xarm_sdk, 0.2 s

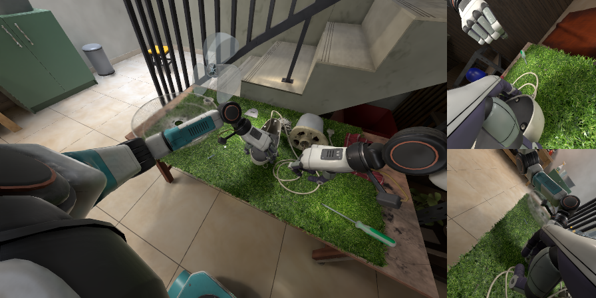R 483 -38 154, 11 1 -99, -10 100 0, 3, tips 18 32 104, 18 63 105, 6 36 87, -9 32 78, -18 32 70. L 552 116 67, 18 -16 -97, -6 98 -17, 90, tips 14 4 122, 21 -99 120, 3 -102 123, -13 -107 119, -28 -95 101. Camera 175 42 543, 53 35 -77, 55 -84 0
right.set_servo_cartesian([482.8, -37.9, 153.9, 179.9, 6.2, -174.4])
right.set_gripper_position(24)
right.move_thumb(17.5, 32.1, 104.1)
right.move_index(18.1, 63.2, 105.1)
right.move_middle(6.4, 36.2, 86.6)
right.move_ring(-8.6, 31.7, 78.2)
right.move_little(-18.1, 32.5, 70.0)
left.set_servo_cartesian([552.1, 115.7, 67.1, -170.2, 9.9, -174.9])
left.set_gripper_position(823)
left.move_thumb(14.2, 4.4, 122.2)
left.move_index(21.4, -99.2, 120.4)
left.move_middle(3.2, -102.2, 123.4)
left.move_ring(-13.3, -107.4, 118.7)
left.move_little(-28.2, -95.3, 101.4)

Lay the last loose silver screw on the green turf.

right.set_servo_cartesian([487.1, -58.7, 190.6, 179.9, 6.0, -174.3])
right.set_gripper_position(23)
right.move_thumb(17.4, 32.9, 104.1)
right.move_index(17.9, 63.1, 105.0)
right.move_middle(6.2, 35.8, 86.4)
right.move_ring(-8.4, 31.0, 77.2)
right.move_little(-17.9, 32.7, 70.5)
left.set_servo_cartesian([552.3, 115.7, 67.7, -170.2, 9.9, -174.9])
left.set_gripper_position(850)
left.move_thumb(14.8, 9.4, 122.1)
left.move_index(21.4, -104.0, 119.1)
left.move_middle(4.2, -104.8, 123.4)
left.move_ring(-12.3, -105.9, 119.3)
left.move_little(-28.1, -98.8, 99.9)
